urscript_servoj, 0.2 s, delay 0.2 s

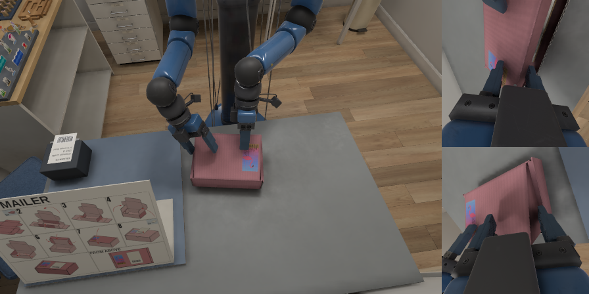R joints 13 -4 105 25 -87 11, 469 -206 121, 30 37 -88, -31 -84 -45, 80. L joints -43 7 94 -13 -81 -58, 463 -70 124, 40 -7 -91, -90 16 -41, 44. Torso joints 796. Base. Camera 845 -177 761, -50 4 -86, 12 99 -2
servoj([0.2189, -0.0681, 1.8242, 0.4362, -1.5249, 0.2004]) # right
rq_move(38) # right
servoj([-0.7435, 0.1208, 1.6386, -0.2249, -1.4051, -1.0043]) # left
rq_move(137) # left
set_torso([0.796])
set_base([0.000, 0.000, 0.0000])

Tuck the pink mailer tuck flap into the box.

servoj([-0.7894, 0.0441, 1.6451, -0.3395, -1.2276, -0.9185]) # left
rq_move(139) # left
set_base([0.000, 0.000, -0.0002])
